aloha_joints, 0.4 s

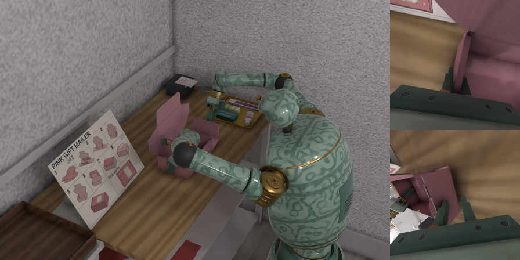R joints 112 53 -90 87 146 -89 56, 600 -226 874, 0 54 -84, 0 -84 -54, 29. L joints 134 22 -125 103 100 -66 102, 616 104 823, 41 0 -91, 0 -100 0, 9. Torso joints 147. Base. Camera -322 1626 2276, 39 -72 -57, -88 -48 1
[2.347, 0.385, -2.176, 1.804, 1.752, -1.159, 1.774, 0.09, 1.963, 0.930, -1.579, 1.518, 2.549, -1.550, 0.986, 0.26, 0.147, 0.000, 0.000, 0.000]

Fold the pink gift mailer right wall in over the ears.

[2.336, 0.385, -2.182, 1.810, 1.714, -1.144, 1.791, 0.08, 1.863, 0.901, -1.513, 1.538, 2.593, -1.377, 0.896, 0.60, 0.147, 0.000, 0.000, 0.000]
